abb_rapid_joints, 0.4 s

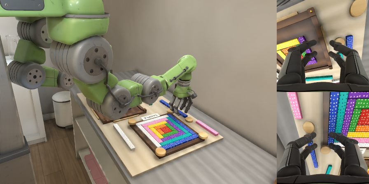R joints -11 30 42 30 136 125 -25, 641 -84 77, 4 1 -100, -99 12 -4, 33, tips 18 -25 146, 18 24 146, -18 24 146, -18 -25 146. L joints 22 -29 85 56 122 146 -16, 431 339 78, 0 0 -100, 44 90 0, 34, tips 18 25 147, 18 -25 147, -18 -24 146, -18 25 147. Torso joints 676. Base. Camera -104 -652 594, 57 70 -42, 79 -61 5
T_ROB_R: MoveAbsJ [-11.5,29.9,42.3,30.3,136.3,124.6,-25.3], vmax, fine, tool0;
T_ROB_R: g_MoveTo 33.2;
T_ROB_R: Set_thumb [18.4,-24.9,146.1];
T_ROB_R: Set_index [18.4,24.3,146.1];
T_ROB_R: Set_middle [-18.4,24.4,146.1];
T_ROB_R: Set_ring [-18.4,-24.9,146.2];
T_ROB_L: MoveAbsJ [22.1,-28.5,84.7,55.6,121.9,145.5,-16.3], vmax, fine, tool0;
T_ROB_L: g_MoveTo 33.7;
T_ROB_L: Set_thumb [18.4,24.9,146.8];
T_ROB_L: Set_index [18.4,-24.8,146.6];
T_ROB_L: Set_middle [-18.4,-24.4,146.5];
T_ROB_L: Set_ring [-18.4,24.9,146.6];
Set_torso [676.0];
Set_base [0.0,0.0,0.0];

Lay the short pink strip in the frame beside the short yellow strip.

T_ROB_R: MoveAbsJ [-1.3,39.0,32.3,27.8,141.7,113.5,-29.9], vmax, fine, tool0;
T_ROB_R: g_MoveTo 33.4;
T_ROB_R: Set_thumb [18.4,-25.0,146.0];
T_ROB_R: Set_index [18.4,24.2,146.1];
T_ROB_R: Set_middle [-18.4,23.8,146.1];
T_ROB_R: Set_ring [-18.4,-25.0,146.2];
T_ROB_L: MoveAbsJ [22.1,-28.6,84.8,55.6,121.8,145.6,-16.3], vmax, fine, tool0;
T_ROB_L: g_MoveTo 33.6;
T_ROB_L: Set_index [18.4,-25.3,146.7];
T_ROB_L: Set_middle [-18.4,-24.7,146.6];
T_ROB_L: Set_ring [-18.4,25.4,146.5];
Set_base [0.0,0.1,0.0];
